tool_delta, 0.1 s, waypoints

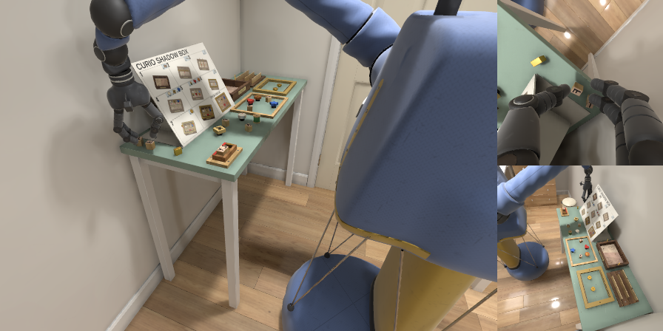R -332 388 747, 3 99 16, -96 8 -26, 34, tips 0 -29 177, 15 27 178, -15 27 178. Base. Camera 1258, 0 56 83, 100 -1 0

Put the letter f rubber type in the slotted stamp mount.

R489496512499500500501t500500500i500499500m500500500 B500500500
